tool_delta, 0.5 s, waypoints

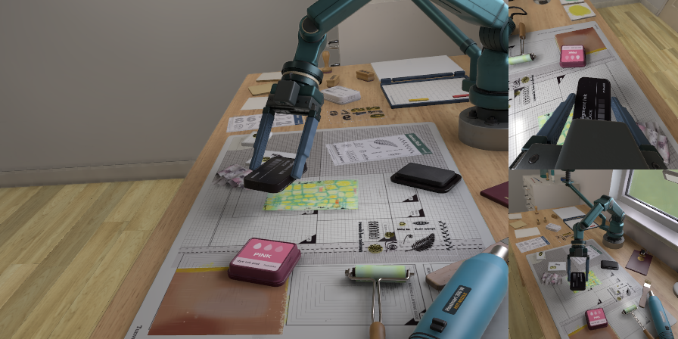R -6 336 765, -37 75 -55, -83 0 56, 68. Camera 412, -5 40 91, 99 12 0

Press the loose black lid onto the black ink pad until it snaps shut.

R432401439550500443490
